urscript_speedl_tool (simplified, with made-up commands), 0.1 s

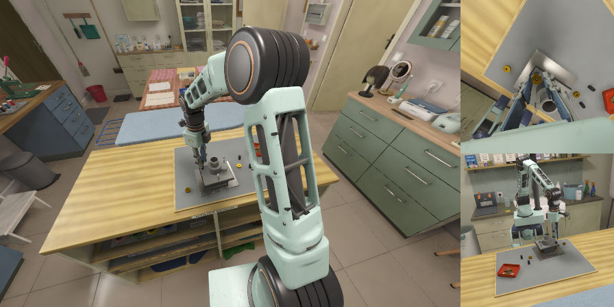R -129 526 499, -1 100 0, 36 0 93, 29. Base. Camera 649, 0 69 72, 100 0 0

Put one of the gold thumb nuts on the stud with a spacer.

speedl(in_tool([0.005, -0.002, 0.001, 0.01, -0.01, 0.05]), a=5)
rq_move(184)
set_base([0.000, 0.000, 0.00])
